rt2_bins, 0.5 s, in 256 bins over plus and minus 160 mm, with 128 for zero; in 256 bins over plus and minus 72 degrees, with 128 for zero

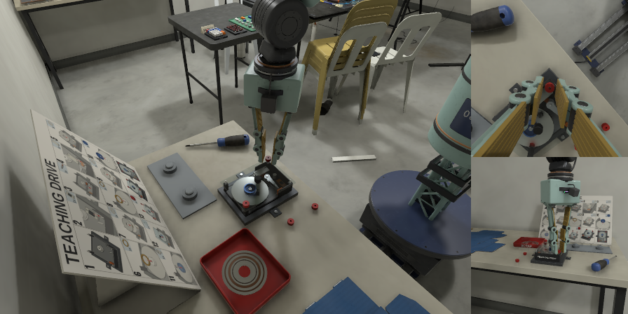R 812 -226 854, 0 0 -100, -65 76 0, 23. Base. Camera 1180 197 1360, -39 -62 -68, -84 55 -3

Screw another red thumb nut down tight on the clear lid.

0 128 128 128 128 128 207 222 128 128 128
